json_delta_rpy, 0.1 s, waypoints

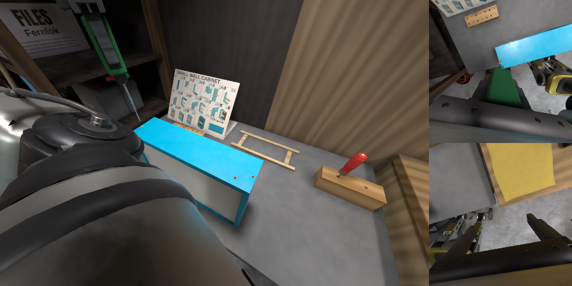R 359 -329 338, 0 -1 -100, 26 -97 1, 110. L 154 510 458, 0 0 -100, -17 -99 0, 42. Base. Head 50 44. Camera 93 63 542, 46 55 -70, 77 -64 0

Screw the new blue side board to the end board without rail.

{"right": {"position": {"x": 0.0, "y": -0.2, "z": -0.1}}, "left": {"position": {"x": 0.0, "y": 0.0, "z": -14.0}, "rotation": {"roll": 0.0, "pitch": -0.1, "yaw": 0.0}, "grip": 0.29}, "head": {"pan": -0.4, "tilt": 0.0}}
